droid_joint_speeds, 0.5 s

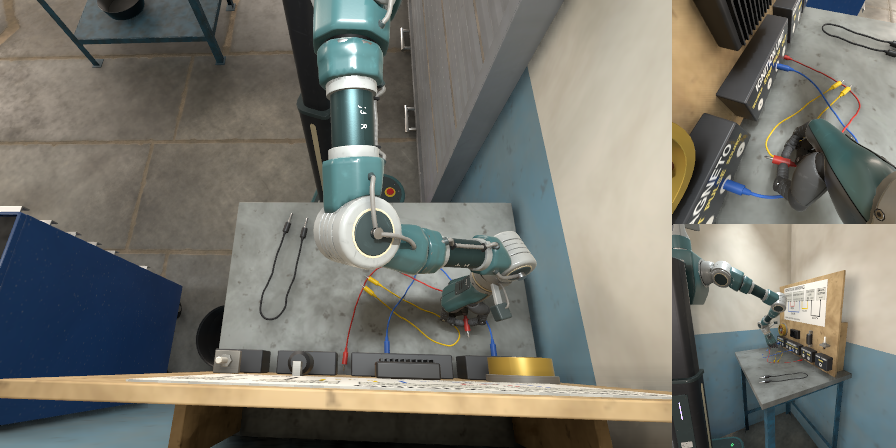R joints 37 63 -72 87 49 -79 -150, 429 -459 868, 49 -31 -82, -87 -26 -42, 1, tips 17 35 106, 19 56 108, 6 45 64, -10 43 57, -22 41 52. Torso joints 868. Base. Camera 232 -627 1705, -18 32 -93, 93 36 -5

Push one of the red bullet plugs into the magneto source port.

[0.02, -0.02, 0.02, -0.10, 0.02, 0.00, -0.02, 1.00, 0.000, 0.007, -0.005, 0.001, -0.008, -0.005, 0.000, 0.000, 0.000, 0.000, 0.000, 0.000, -0.001, 0.000, -0.002, 0.000, 0.000, 0.000, 0.000]
